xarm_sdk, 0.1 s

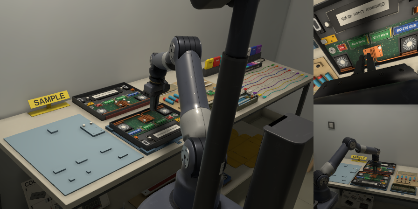R 562 -315 82, 1 0 -100, -1 100 0, 10. Base. Camera -409 768 809, 59 -67 -44, -71 -69 10
arm.set_servo_cartesian([561.9, -315.0, 81.9, 179.8, 0.3, -179.6])
arm.set_gripper_position(77)
base.move(0.0, 0.0, 0.0)

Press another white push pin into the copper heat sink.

arm.set_servo_cartesian([561.2, -316.5, 67.0, 180.0, 0.3, -179.6])
arm.set_gripper_position(54)
